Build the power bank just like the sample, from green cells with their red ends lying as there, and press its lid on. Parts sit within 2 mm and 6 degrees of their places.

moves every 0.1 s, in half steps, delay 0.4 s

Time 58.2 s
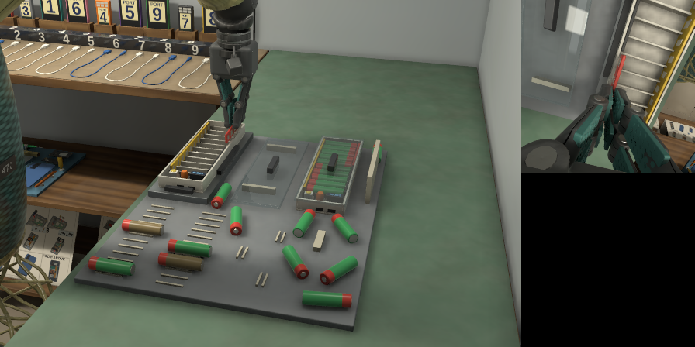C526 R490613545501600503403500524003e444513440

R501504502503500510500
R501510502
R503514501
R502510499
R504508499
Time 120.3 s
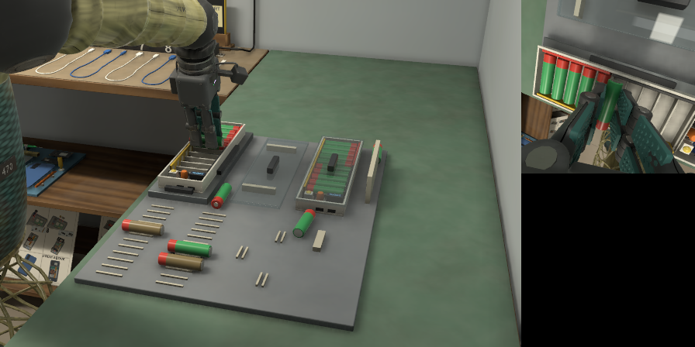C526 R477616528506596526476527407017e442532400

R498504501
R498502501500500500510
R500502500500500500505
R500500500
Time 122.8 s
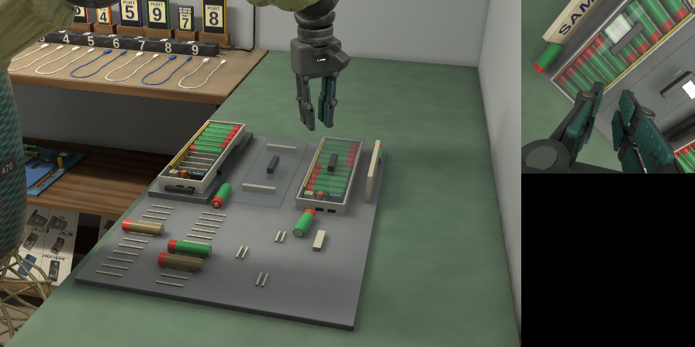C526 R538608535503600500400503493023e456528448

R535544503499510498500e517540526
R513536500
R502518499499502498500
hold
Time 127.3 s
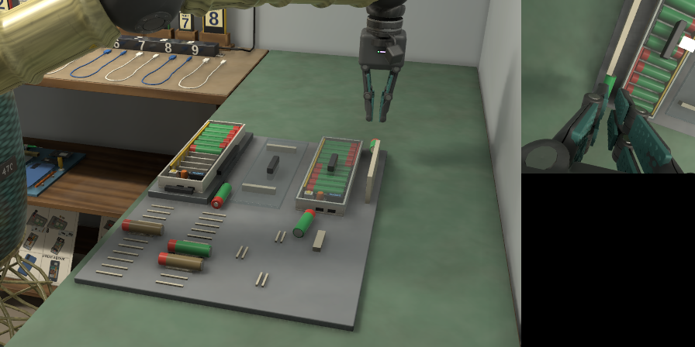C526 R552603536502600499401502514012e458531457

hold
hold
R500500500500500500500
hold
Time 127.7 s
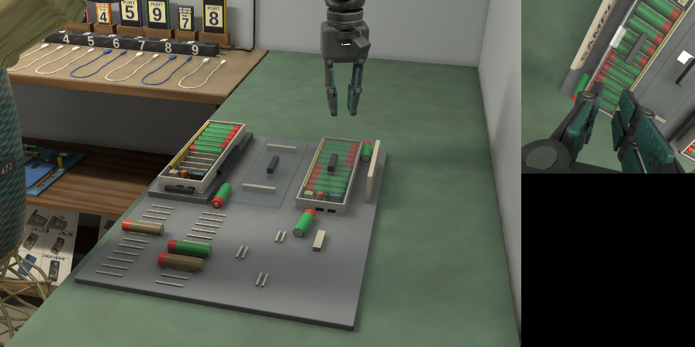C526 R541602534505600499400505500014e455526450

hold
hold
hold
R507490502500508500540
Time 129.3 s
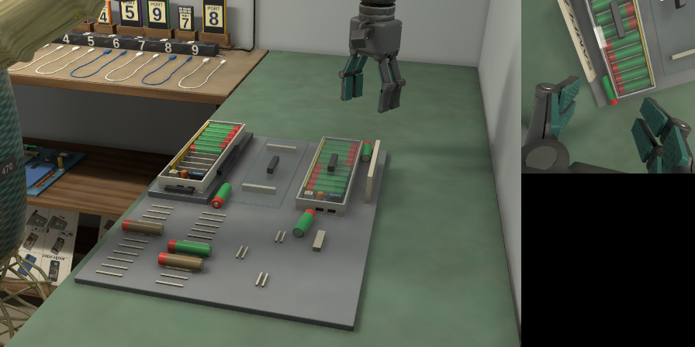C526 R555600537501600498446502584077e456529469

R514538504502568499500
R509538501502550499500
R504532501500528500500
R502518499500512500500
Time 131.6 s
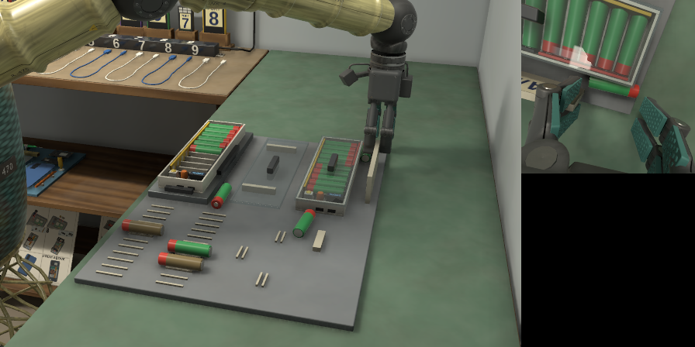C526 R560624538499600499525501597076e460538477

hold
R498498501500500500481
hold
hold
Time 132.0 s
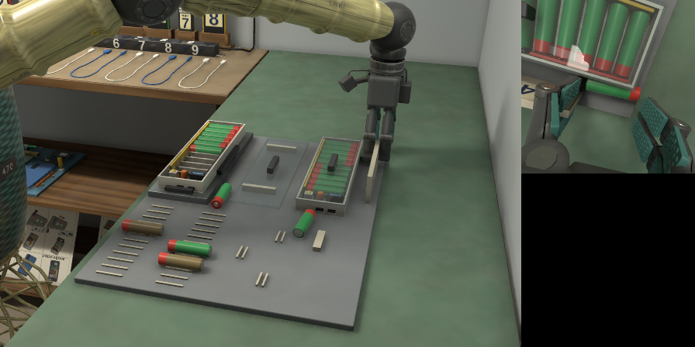C526 R560624538500600500525500597077e461538476

hold
hold
hold
R501498508500500500490
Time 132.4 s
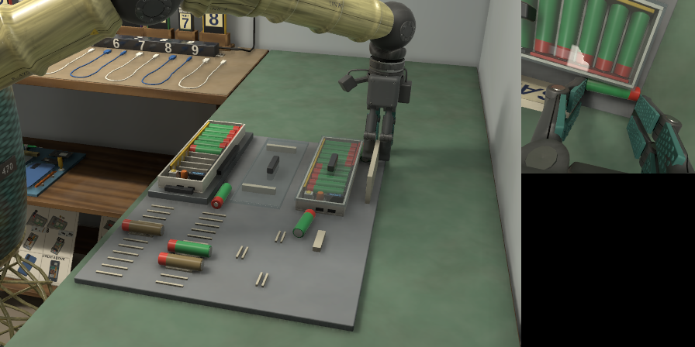C526 R560624538500600500525500597064e461538476

R503498516
R507496521
R507494523
R511490520
R511482515
R509472508e503508501
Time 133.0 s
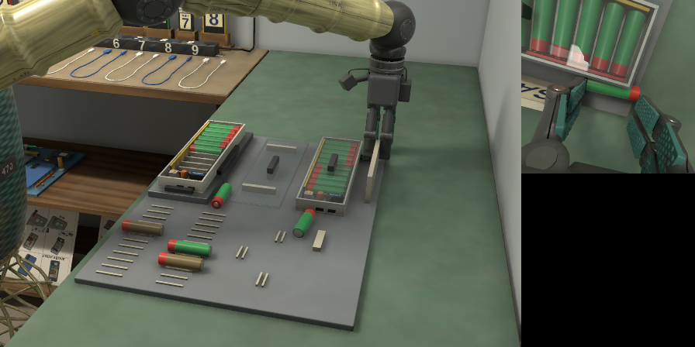C526 R560623540500600500525500597064e461540478

R503464503e505504488
R497464499500498500500e499496485
R487470498500496500500
R467476494500492500500
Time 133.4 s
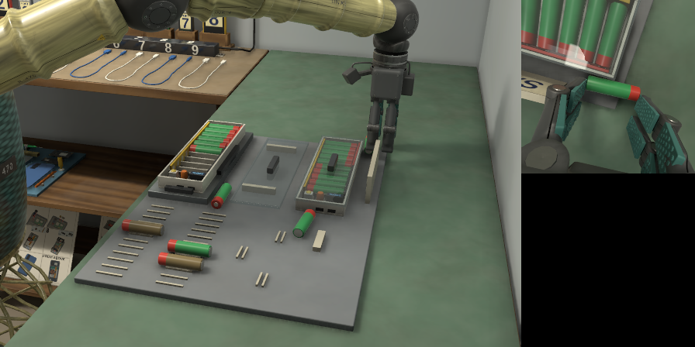C526 R563620544500600500525500597064e462542481

R446478490500488500500
R424486487501478502500
R408494483501468502500
R395498481501452502500e465436423
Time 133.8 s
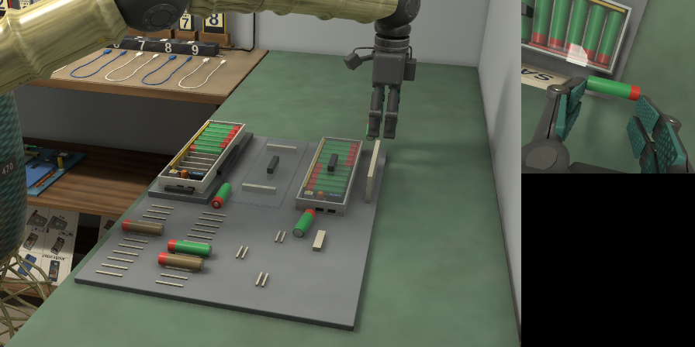C526 R561614544500600500523500597064e460537477

R388498479501438502500e467446416
R395498480501430502500e465452431
R401498481501424502500
R403500485499424503500
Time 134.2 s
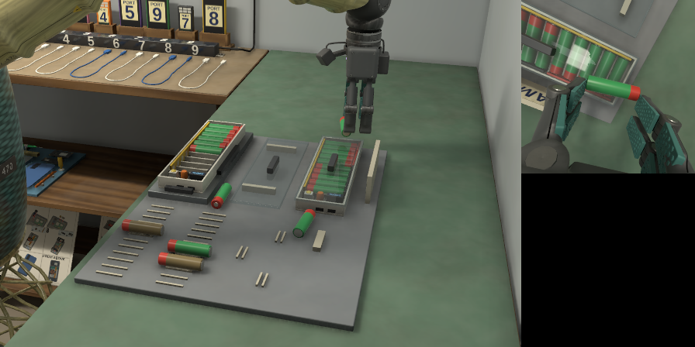C526 R544612541501600500503500600064e452522464

R404500483499424503500
R397500481499424503500e483490428
R391500481499428503500e482492426
R390500479501442502500e477490436
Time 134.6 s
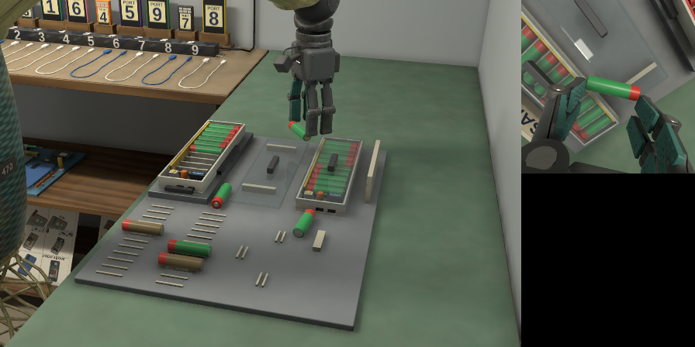C526 R518612536502600500445501583064e445512449

R397500481501458502500e473486448
R411502485499472503500e477488461
R429506487499482503500
R451512493499490503500
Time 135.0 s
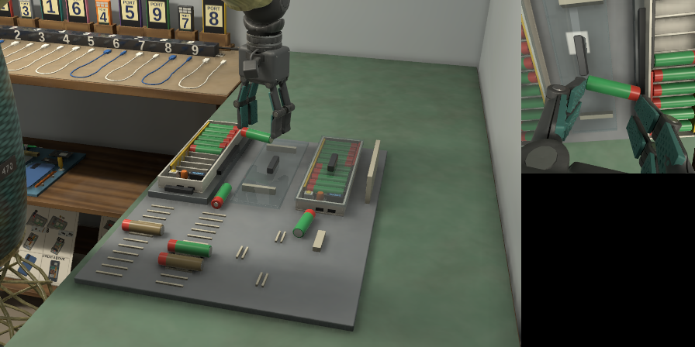C526 R498612532501600500413501549064e440509434

R472516497501494502500
R489512497
R497506499
hold
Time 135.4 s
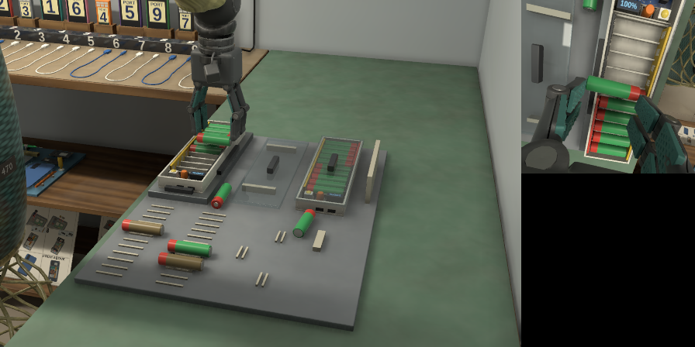C526 R479613529501600500405501531064e435506428

hold
hold
R500502500
R499508498
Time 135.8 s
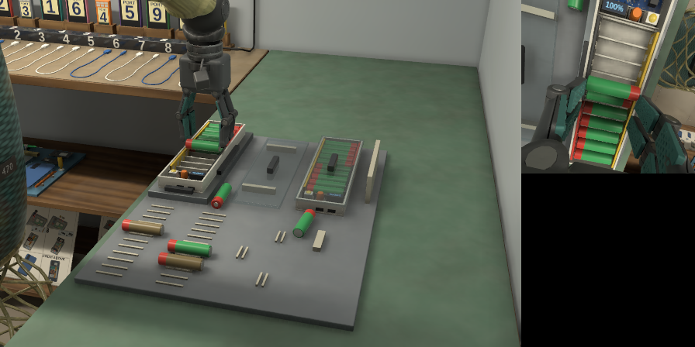C526 R478615529500600500405500530064e435507428

R500514500
R500512500
R500508500
R500504500
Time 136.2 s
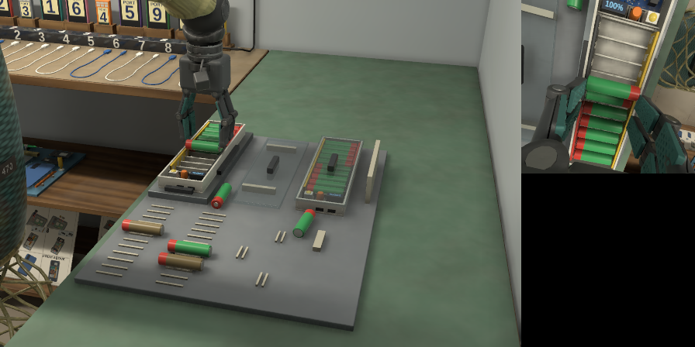C526 R478616528500600500405500530064e435507428

R500502500500500500510
R500500500500500500507
hold
hold
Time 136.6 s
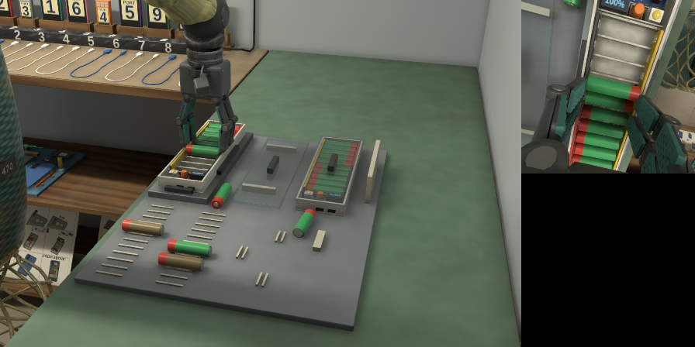C526 R478618529500600500405500530064e436507428

hold
hold
R501488497
R504478492500500500460e494498487
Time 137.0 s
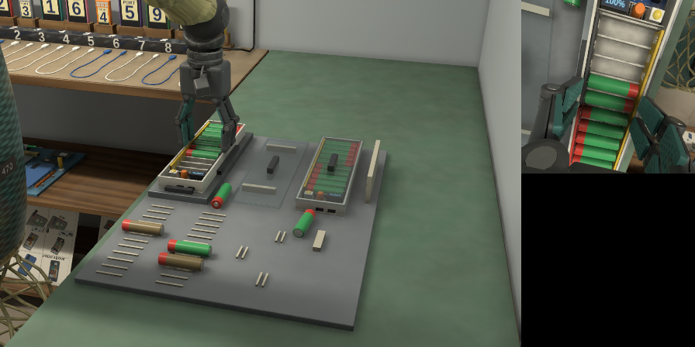C526 R478618529500600500405500530071e436508428

R516478478500500500460e494502475
R529484461500500500460e493508466
R543492444500502500500e495512458
R549498431e495516451
R556500421500502500500e495520447
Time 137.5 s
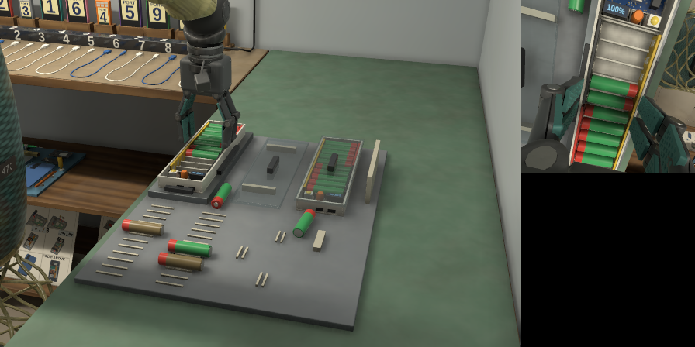C526 R479614526501600500404500530071e435507425

R563500414498504501461e495524445
R567498409497506499500e493524447
R569498408e492524450
R568500406500504500500e493524452
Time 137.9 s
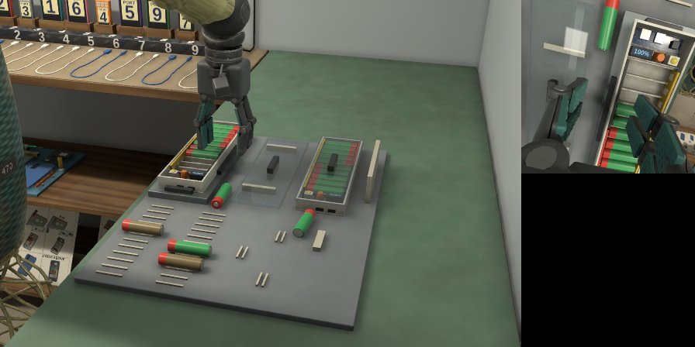C526 R490613512500600501405500531037e434511414

R567500409500506500500e495526458
R563500415e497524463
R557502423497502499500e499522471
R547508437e501520479
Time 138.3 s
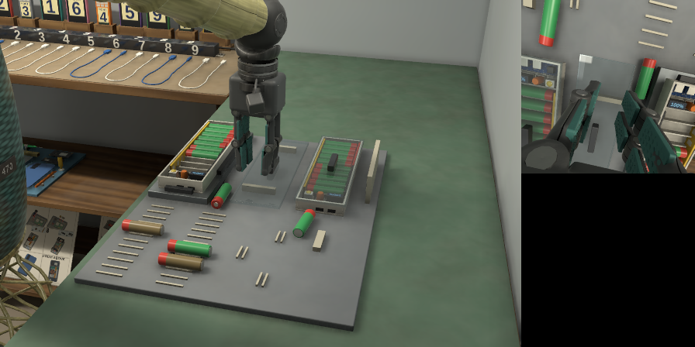C526 R505613491500600501406500534031e432517403

R536516450e505520484
R522522470
R512522486
R503514497
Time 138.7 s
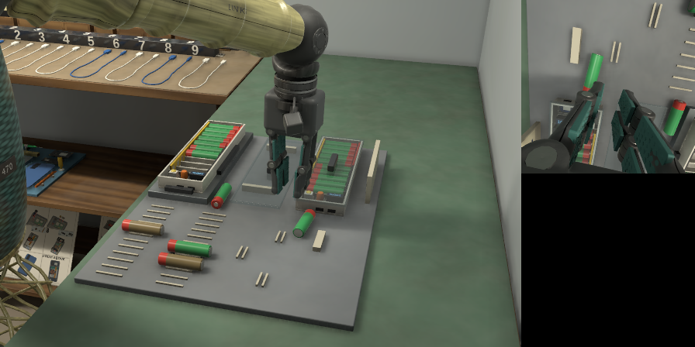C526 R517614474500600500407500536023e432523395

R501504502
hold
hold
R498514501
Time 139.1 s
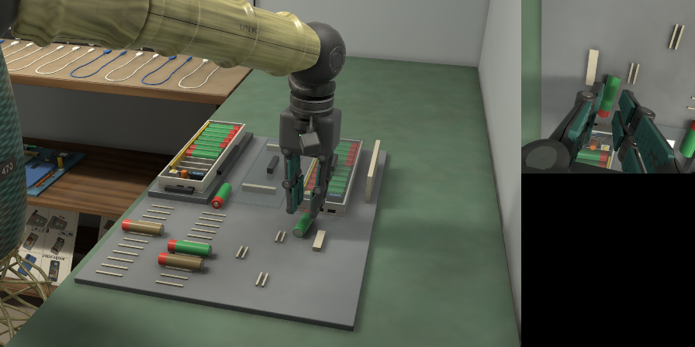C526 R520618469500600500407500536023e433525394

R498526501
R498528501
R500520500
R500512500
R501508502
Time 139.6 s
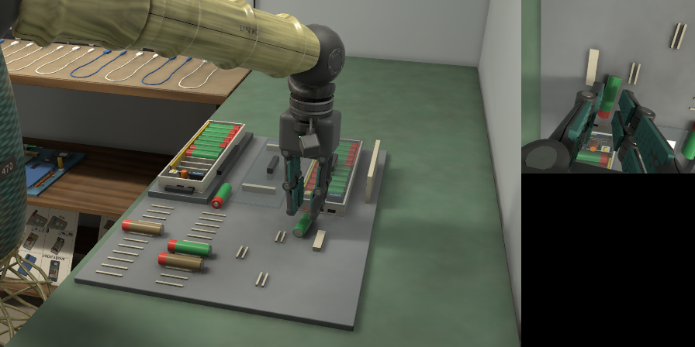C526 R520620469500600500407500536023e434526394

hold
R498502501
R498500501502500499490
hold
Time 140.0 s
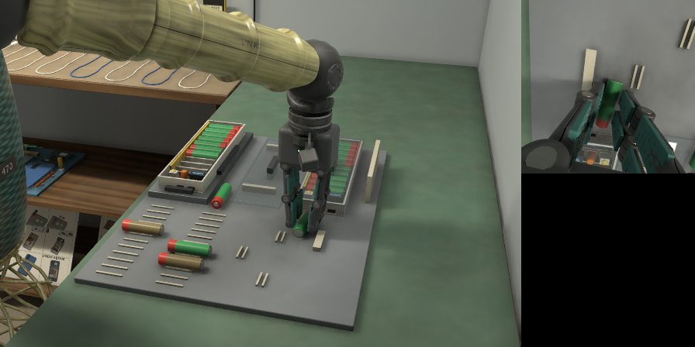C526 R520624469500600500407500536023e435527394

hold
hold
hold
R500500500500500500493
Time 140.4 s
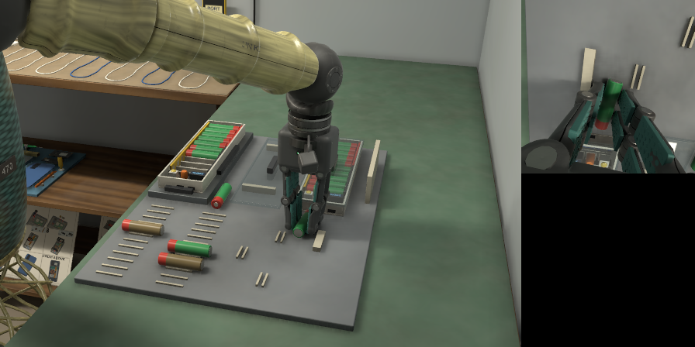C526 R520625469500600501407500536017e435527394

R500500500500500500504
hold
hold
hold
hold
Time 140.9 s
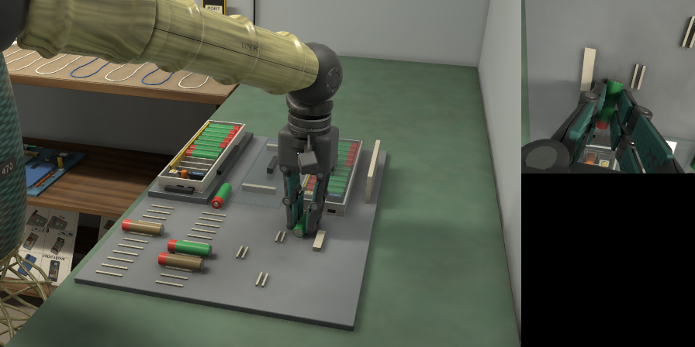C526 R520625469500600501407500536017e435527394

R500486500500498500500e497500497
R497472503500496500500e493494498
R488460514497492499500e490484501
R477456526497484497500
R459458543499470496500
R445466558500458494500
R440480561499444492500e488490495
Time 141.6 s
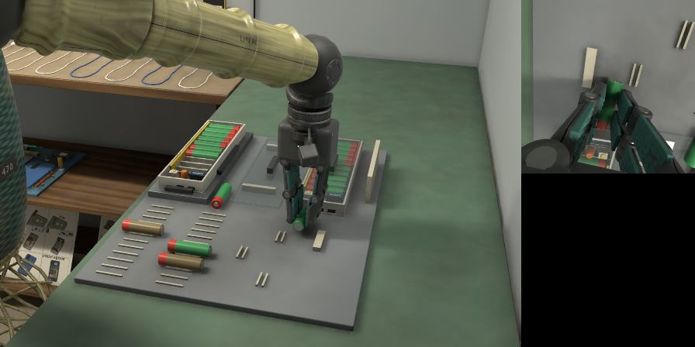C526 R518618471501600500405501531017e434526394

R442490561501432489500e492504488
R448498555503428489500e496514480
R450500548503426491500e498520475
R452500547506426492500e501526472
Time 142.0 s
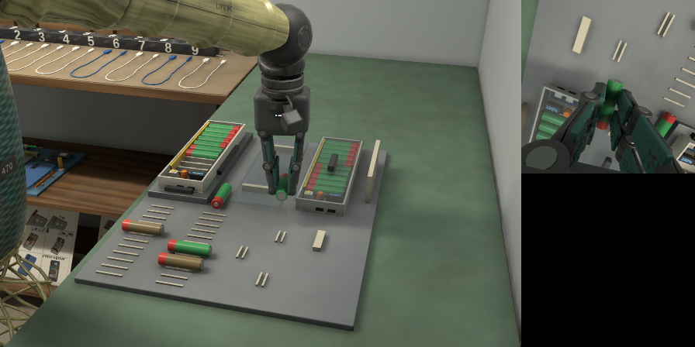C526 R508613482506600500400506502017e430521394

R454502546508428491500e503532472
R453500549510428491500e506538473
R448500553510428492500e512540477
R442500561509434495500e517536488
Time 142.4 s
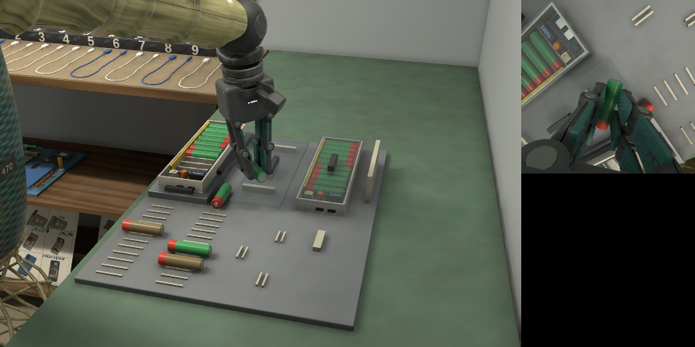C526 R497612493512599507415514449017e430524390

R439502564510444497500e523532501
R444504560506460500500e522520510
R453506549504474501500e520510517
R469512535504484501500
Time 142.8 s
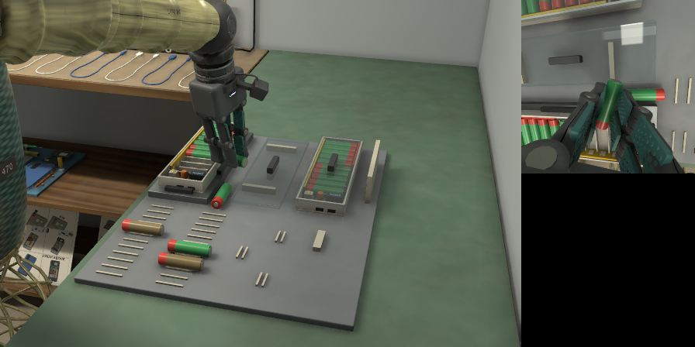C526 R484612507511597521459524412017e432532386

R481518521503492501500
R492512509
R499504503500500500500
hold
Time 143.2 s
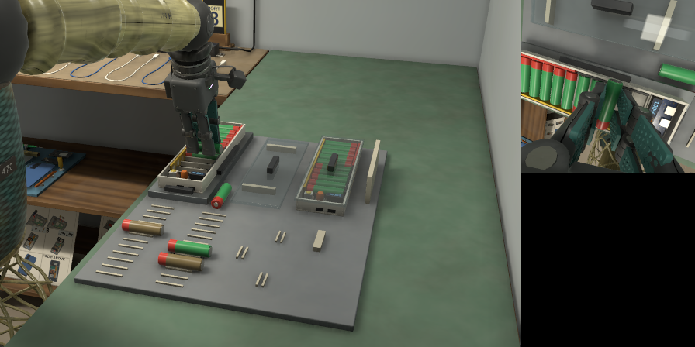C526 R476614516507597525475526407017e436534389

hold
R499500498
R497504499
R498510501
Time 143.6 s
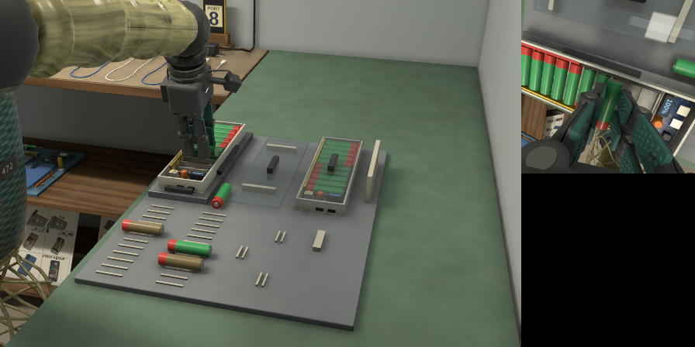C526 R475616517506596526476527407017e437535389

R501516502
R501514502
R498510501
hold
R500502500500500500510
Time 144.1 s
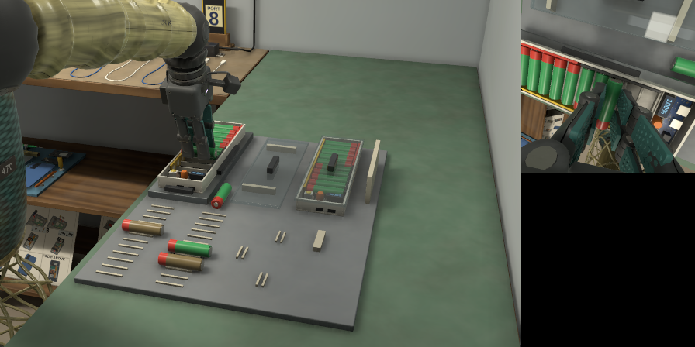C526 R474617517506596526476526407017e438536390

R500500500500500500505
hold
hold
hold
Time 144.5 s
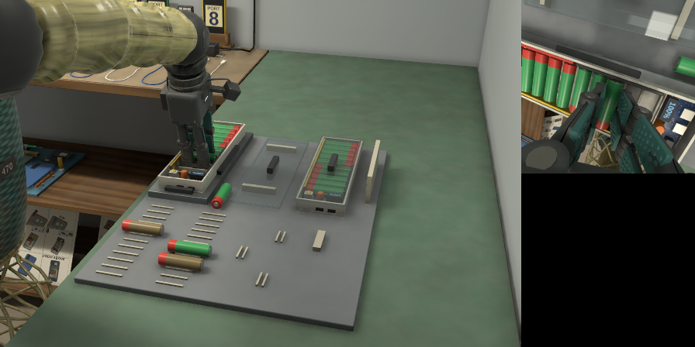C526 R474619517506596526476526407017e438536390

hold
R500486500
R500474494e491496492
R501472472498500501500e479498475
R501480445496500501500e467504458
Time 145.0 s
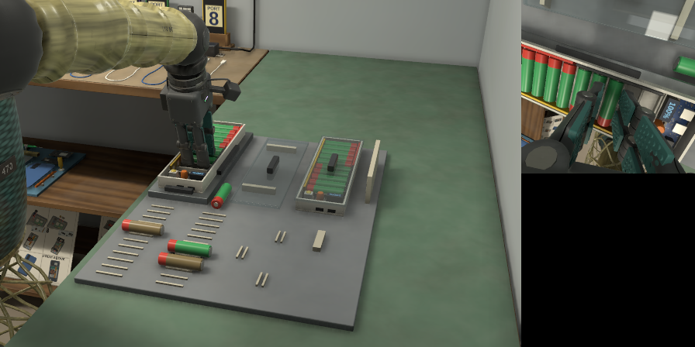C526 R474619517506596526476526407023e438536390

R502490422494500502500e459508444
R503496405492500501500e452512438
R505500391486500502500e447508439
R506500382480500504500e445504446
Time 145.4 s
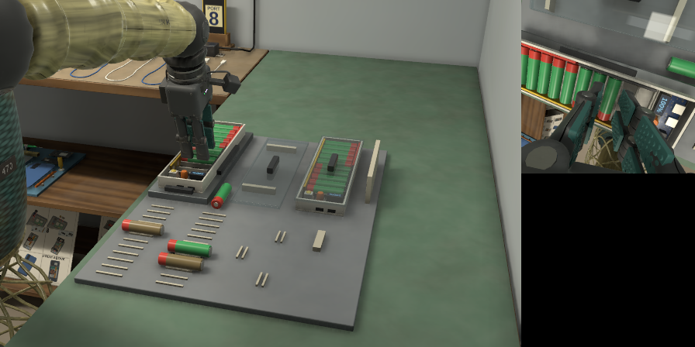C526 R475615512506597525476526406023e433536384

R507500378479500507500e447502452
R505498379479502507500e448502458
R504500383480502504500e448504458
R505500391484500503500e449510460
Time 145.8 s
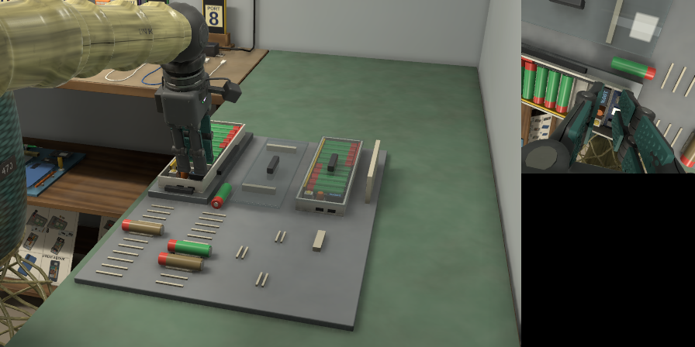C526 R475614491505598518476518405023e422538371

R505506406488500502500e457514464
R504514427492500501500e467518469
R502524455494500502500
R501526477
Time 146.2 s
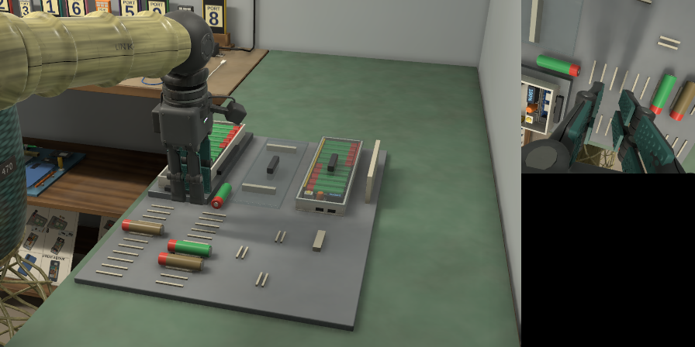C526 R476614464501600504474505403023e410540360

R501516491
hold
hold
hold
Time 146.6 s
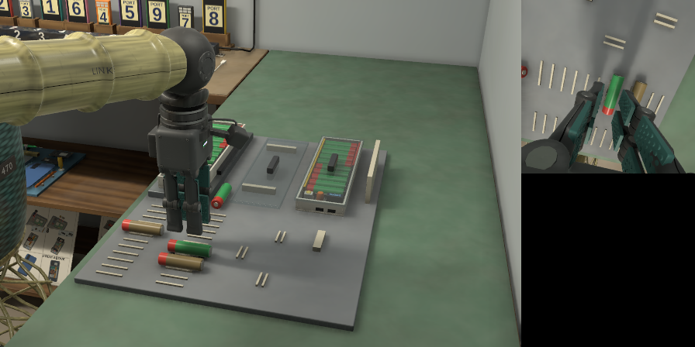C526 R477618451500600500474500403023e405543355

R501512502
R499524503
R499526503
R501520502
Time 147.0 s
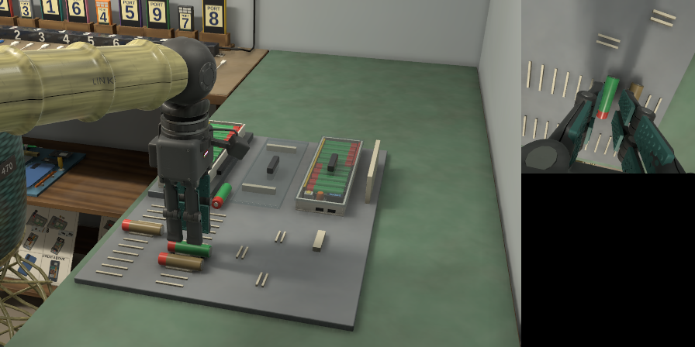C526 R477619450500600499474499403023e405544355

R500514500
R500510500
hold
hold
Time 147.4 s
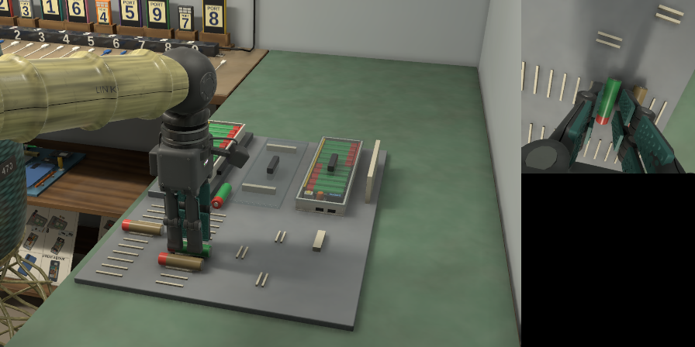C526 R477623450500600499474499403023e406545355

R500500500500500500490
hold
hold
hold
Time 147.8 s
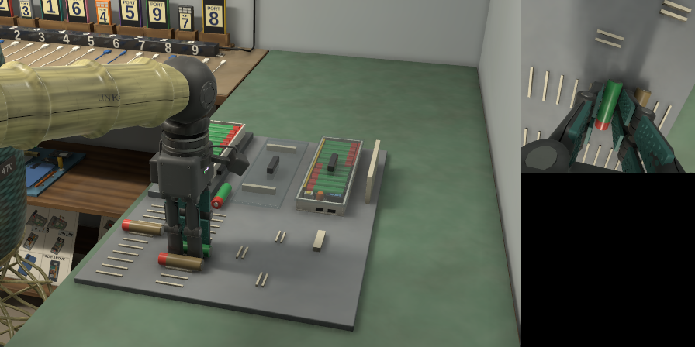C526 R477625450500600499474499403023e406545355

R501500502500500500493
R501500502500500500504
hold
hold
